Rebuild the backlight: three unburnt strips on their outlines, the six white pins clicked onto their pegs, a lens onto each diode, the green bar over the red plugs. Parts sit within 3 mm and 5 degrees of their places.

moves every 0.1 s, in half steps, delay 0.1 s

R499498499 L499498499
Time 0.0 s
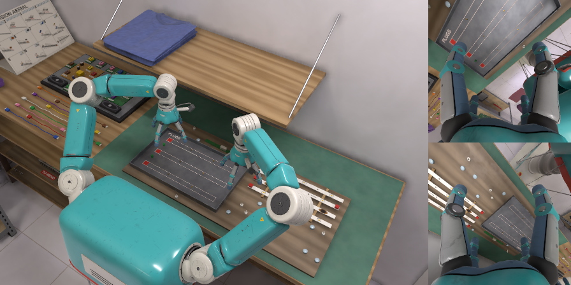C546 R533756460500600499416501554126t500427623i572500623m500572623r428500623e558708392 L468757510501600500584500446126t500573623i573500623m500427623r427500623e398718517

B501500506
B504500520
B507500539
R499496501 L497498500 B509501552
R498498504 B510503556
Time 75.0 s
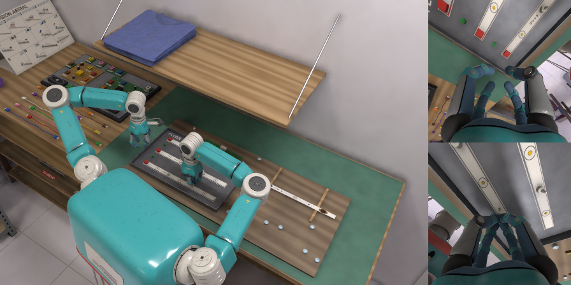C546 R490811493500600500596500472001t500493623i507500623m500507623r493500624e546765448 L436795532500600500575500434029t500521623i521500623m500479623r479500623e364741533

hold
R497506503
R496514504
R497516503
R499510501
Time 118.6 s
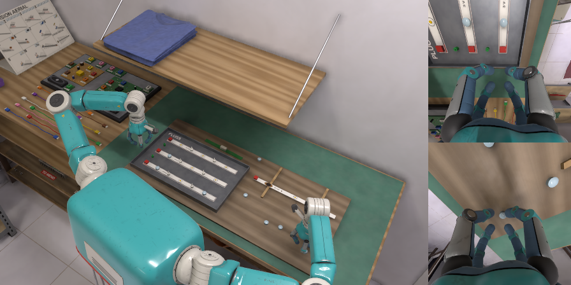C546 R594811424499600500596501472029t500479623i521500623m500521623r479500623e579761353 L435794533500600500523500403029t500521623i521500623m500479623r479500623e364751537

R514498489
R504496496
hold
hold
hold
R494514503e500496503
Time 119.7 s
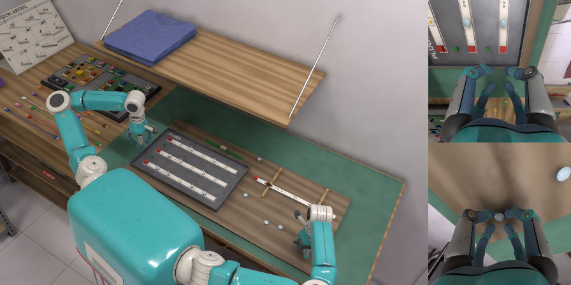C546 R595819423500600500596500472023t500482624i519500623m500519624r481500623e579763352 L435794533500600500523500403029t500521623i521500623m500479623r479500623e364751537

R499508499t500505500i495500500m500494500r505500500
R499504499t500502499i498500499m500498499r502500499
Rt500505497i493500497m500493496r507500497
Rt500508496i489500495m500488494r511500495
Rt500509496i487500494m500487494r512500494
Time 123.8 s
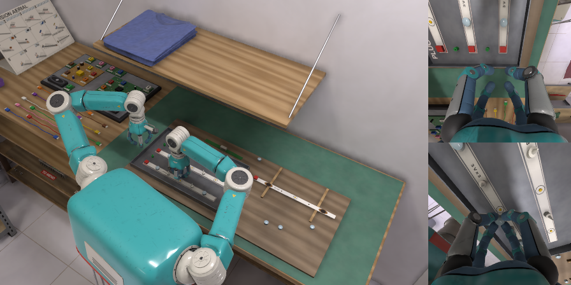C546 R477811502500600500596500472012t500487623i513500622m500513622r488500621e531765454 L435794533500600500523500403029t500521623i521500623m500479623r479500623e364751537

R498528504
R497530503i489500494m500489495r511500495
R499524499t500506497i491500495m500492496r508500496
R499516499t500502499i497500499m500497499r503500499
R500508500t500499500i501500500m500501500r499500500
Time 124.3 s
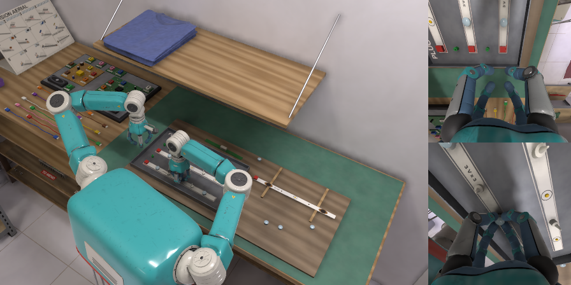C546 R477818502500600500596500472013t500487623i514500622m500513623r487500622e531769454 L435794533500600500523500403029t500521623i521500623m500479623r479500623e364751537

Rt500498500i502500500m500502500r498500500
R499500499t500497500i502500500m500502500r497500500
R500498497t500498500i502500500
R499494499i501500500
R499484499t500499500m500501500r501500500
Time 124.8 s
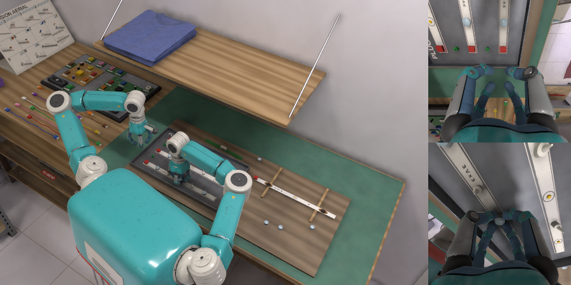C546 R477818502500600500596500472018t500484623i516500623m500516623r484500622e531769454 L435794533500600500523500403029t500521623i521500623m500479623r479500623e364751537

R499478499t500504500i497500500m500496500r502500501
R500482500
R500488500t500504500i496500501m500495500r503500501
R499496499t500505500i496500500m500495500r504500500
R499500499i495500500m500495500r505500500
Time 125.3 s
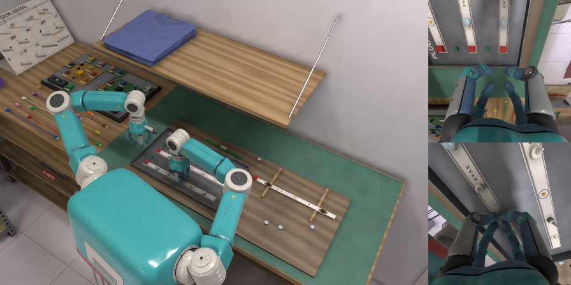C546 R477815502500600500596500472009t500489623i513500623m500511623r487500623e531767454 L435794533500600500523500403029t500521623i521500623m500479623r479500623e364751537

R499502499t500504500i495500500m500495500r505500500
R499502499t500505500i495500500m500495500r505500500
R499506499i495500500m500495500r505500500
R499510499t500505500i494500500m500499500r506500500
R499514499t500502499i496500498m500496498r504500498
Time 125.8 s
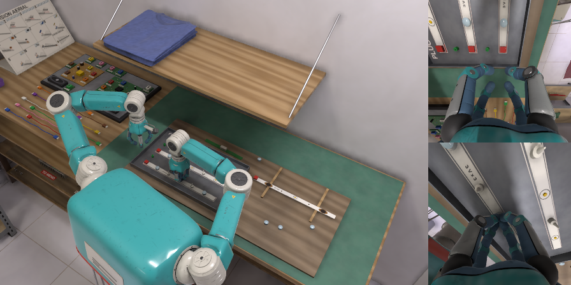C546 R477816502500600500596500472001t500493624i509500625m500508624r491500625e531768454 L435794533500600500523500403029t500521623i521500623m500479623r479500623e364751537

R499520499t500506496i491500494m500491494r509500494
Ri490500493m500489494r510500493
R499522499
hold
Rm500489495
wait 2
R499508499
R501494499i490500495m500490495
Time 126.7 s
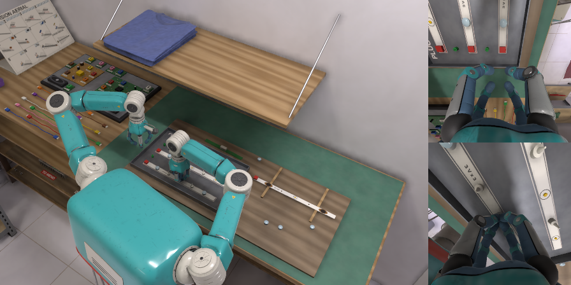C546 R477816502500600501596500472001t500493623i509500624m500508623r491500624e531768454 L435794532500600500523500403029t500521623i521500623m500479623r479500623e364751537

R514476489t500501498i495500497m500495497r504500497
R535462478t500492499i506500499m500507499r494500499
R560468462t500486500i513500500m500514500r487500500
R585486450t500487501m500514501
R593496444m500510501
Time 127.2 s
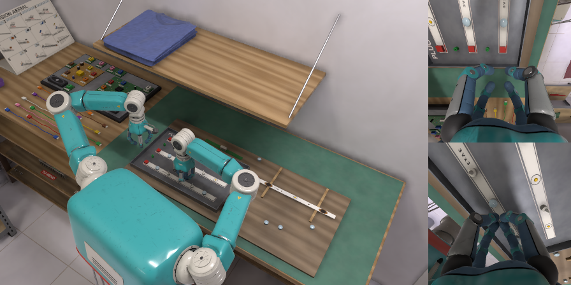C546 R487811497500600500596500472016t500484623i514500622m500514622r486500622e544765448 L435794533500600500523500403029t500521623i521500623m500479623r479500623e364751537

R595498443i505500501r495500501
R595498443
R595498443i501500500
R595498443
R593498444
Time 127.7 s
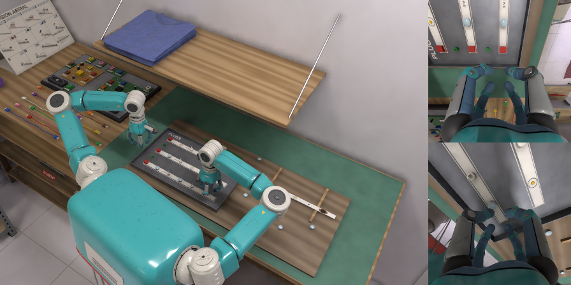C546 R513811482500600501596500472029t500479623i521500623m500521623r479500623e566767430 L435794533500600500523500403029t500521623i521500623m500479623r479500623e364751537

R593496444
R593496444
R592498443
R593498442
R595498443
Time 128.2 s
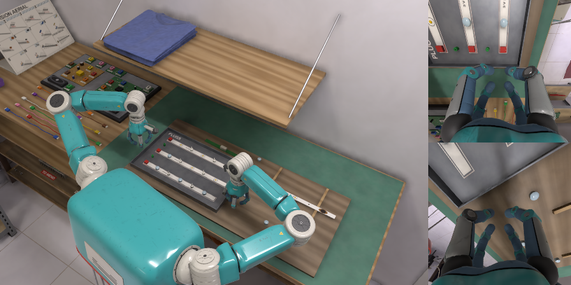C546 R538811467500600500596500472029t500479623i521500623m500521623r479500623e580768405 L435794533500600500523500403029t500521623i521500623m500479623r479500623e364751537

R593498444
R583498451
R570498458
R550496469
R533498480
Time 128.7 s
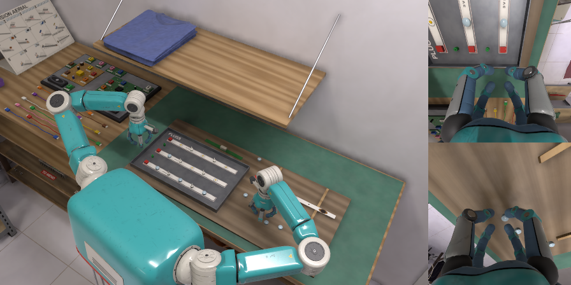C546 R560811454500600500596500472029t500479623i521500623m500521623r479500623e584767385 L435794533500600500523500403029t500521623i521500623m500479623r479500623e364751537

R516498490
hold
hold
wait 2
R493512501
R491528503
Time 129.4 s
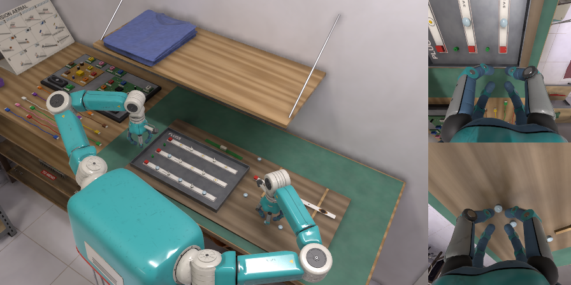C546 R563811453500600500596500472029t500479623i521500623m500521623r479500623e584768384 L435794533500600500523500403029t500521623i521500623m500479623r479500623e364751537

R494534503
R497530500t500505500i496500500m500496500r505500500
R499524499t500506500i495500500m500495500
R499514499t500506500m500495500r506500500
R499506499t500505500i495500500m500495500r506500500
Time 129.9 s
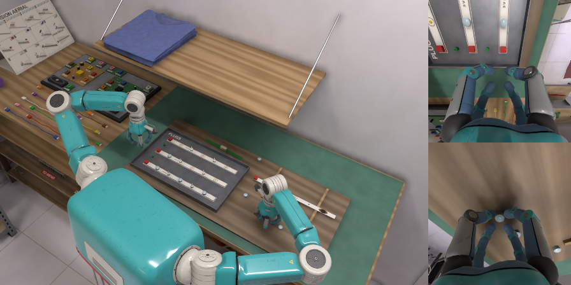C546 R562819453500600500596500472021t500483623i518500623m500518623r482500624e584771384 L435794533500600500523500403029t500521623i521500623m500479623r479500623e364751537

R499502499t500503499i497500499m500496499r504500499
Rt500506497i491500496m500491496r509500496
R500500500t500509495i487500493m500487493r513500493
Ri487500494m500487494
Rt500508496m500488494
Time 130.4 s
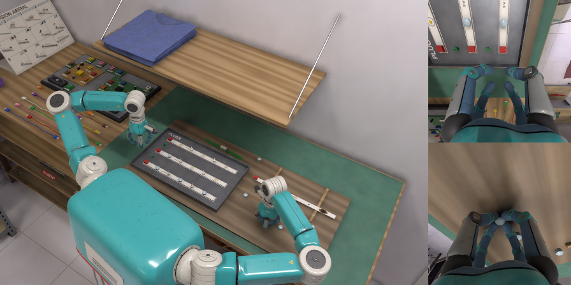C546 R562820453500600500596500472012t500488622i513500622m500513622r488500622e584772384 L435794533500600500523500403029t500521623i521500623m500479623r479500623e364751537

hold
hold
R499486499i489500494
R497472500
R490458510
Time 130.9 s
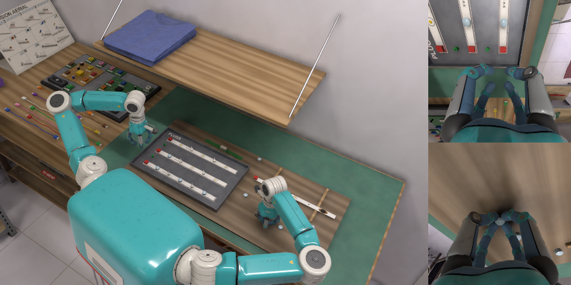C546 R562819453500600500596500472012t500488622i513500622m500513622r488500622e584771384 L435794533500600500523500403029t500521623i521500623m500479623r479500623e364751537

R477452522
R454464544
R436482561
R429492570
R429496570
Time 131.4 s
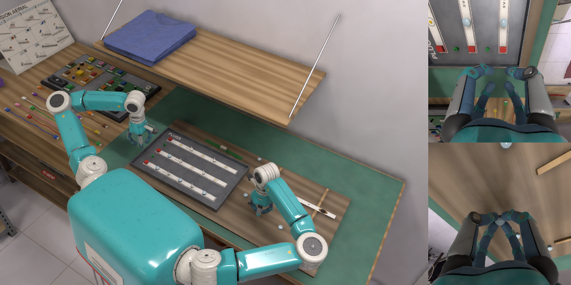C546 R551811464500600500596500472012t500488622i513500622m500513622r488500622e581769402 L435794533500600500523500403029t500521623i521500623m500479623r479500623e364751537

R429498570
R429498570
R427496572
R428498569
R428498569
